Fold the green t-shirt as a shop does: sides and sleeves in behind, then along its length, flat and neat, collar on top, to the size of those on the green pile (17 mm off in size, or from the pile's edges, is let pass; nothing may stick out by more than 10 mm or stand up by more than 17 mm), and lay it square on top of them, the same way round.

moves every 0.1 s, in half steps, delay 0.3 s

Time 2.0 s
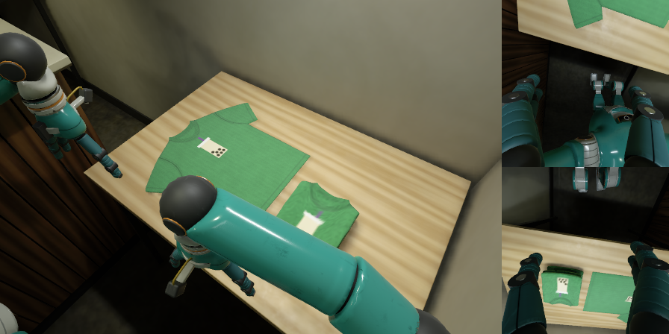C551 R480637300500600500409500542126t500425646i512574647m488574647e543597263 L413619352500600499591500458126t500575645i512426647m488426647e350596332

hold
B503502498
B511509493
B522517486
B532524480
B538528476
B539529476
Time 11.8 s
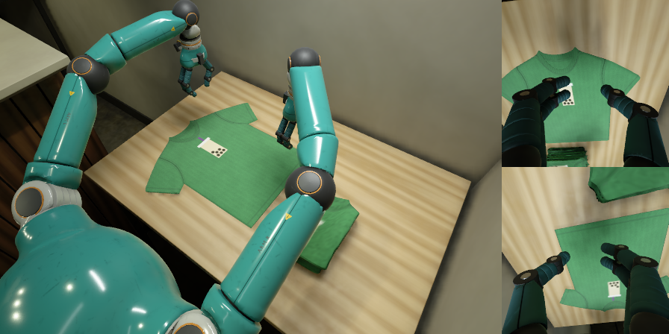C551 R529656403500600500431499428045t500468646i512531647m488531647e525617331 L455654459500600499569501572045t500532645i512470646m488470646e398608412

R502510504501490498500 L500518504500490500500
R501506503
hold
hold
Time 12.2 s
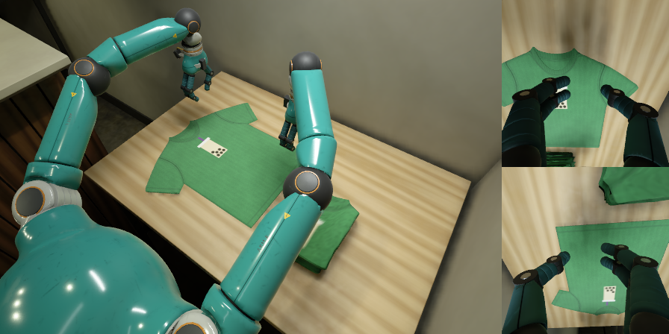C551 R530660404500600500439499421045t500468646i512531647m488531647e525619332 L455659460500600500561500579045t500532645i512470646m488470646e398610413

L502500501
hold
hold
R500508500 L500508500
R500518500 L500518500
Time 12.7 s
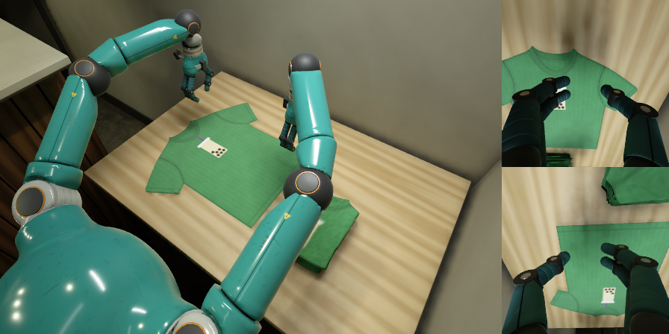C551 R530660405500600500441500420045t500468646i512531647m488531647e525619332 L455660461500600500560500580045t500532645i512470646m488470646e397610413

R502528501 L499528502
R502534501 L499536502
R501542498 L500542500
R501548498 L502546501
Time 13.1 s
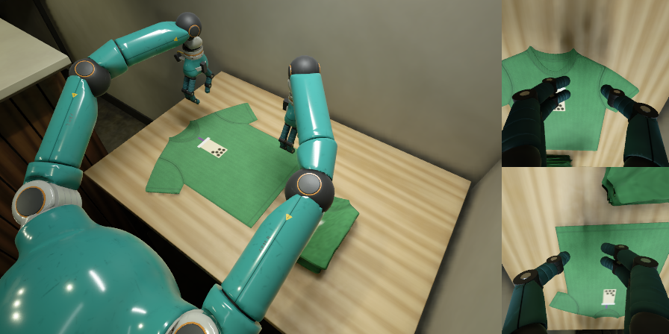C551 R530662404500600500440500420045t500468646i512531647m488531647e526620332 L455662460500600500560500580045t500532645i512470646m488470646e397611413

R502548501 L501548503
R502550501e511520497 L499550502
R500550500e511518497 L499550502
R501548498e510522494 L501548503
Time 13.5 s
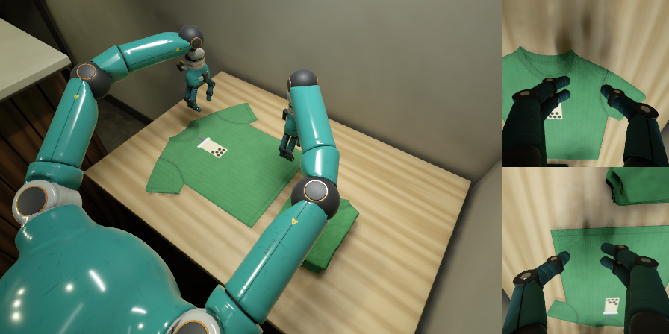C551 R530672404500600500440500420045t500468646i512531647m488531647e529625331 L455672461500600500560500580045t500532645i512470646m488470646e396614415

R502544501e507522499 L501544503
R502540501e505518498 L502540501
R500530500 L500530500
R501522498 L500522500
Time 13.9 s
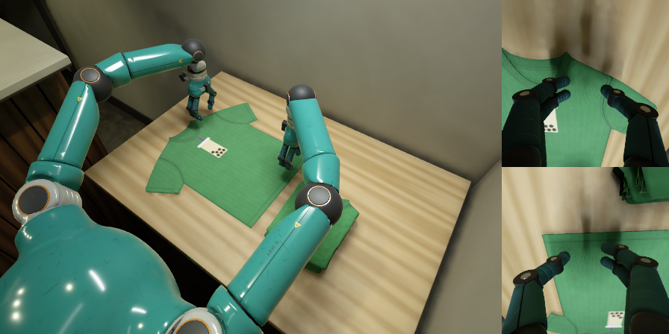C551 R530681404501600500441500420045t500468646i512531647m488531647e531630330 L454681461500600500560500580045t500532645i512470646m488470646e395618416

L499512502
hold
R500500500
hold
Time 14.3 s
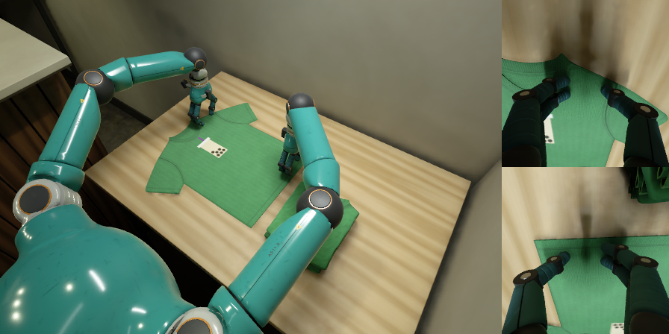C551 R530689404501600500441500420045t500468646i512531647m488531647e532633330 L455689461500600500560500580045t500532645i512470646m488470646e395621417

hold
R500504500 L500504500
R500506500 L500506500
R500506500 L500506500
Li500499500m500499500
hold
